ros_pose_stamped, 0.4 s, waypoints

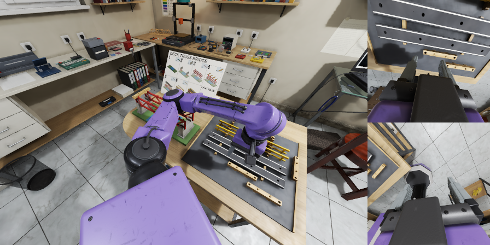R 398 -257 242, 0 0 -100, -1 -100 0, 94. L 389 175 101, -1 1 -100, 45 -89 -1, 56. Head 62 47. Camera 88 70 548, 32 60 -73, 88 -47 0
right_pose: {position: {x: 0.3977, y: -0.2569, z: 0.2415}, orientation: {x: -1.000, y: 0.005, z: 0.000, w: 0.001}}
right_gripper: {position: 0.0940}
left_pose: {position: {x: 0.3887, y: 0.1753, z: 0.1008}, orientation: {x: -0.973, y: -0.232, z: 0.004, w: 0.005}}
left_gripper: {position: 0.0560}
head: {pan: 1.083, tilt: 0.819}

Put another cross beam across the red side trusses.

right_pose: {position: {x: 0.3976, y: -0.2568, z: 0.2419}, orientation: {x: -1.000, y: 0.005, z: 0.000, w: 0.002}}
left_pose: {position: {x: 0.4047, y: 0.1371, z: 0.0638}, orientation: {x: -0.972, y: -0.233, z: 0.001, w: -0.001}}
head: {pan: 1.080, tilt: 0.819}
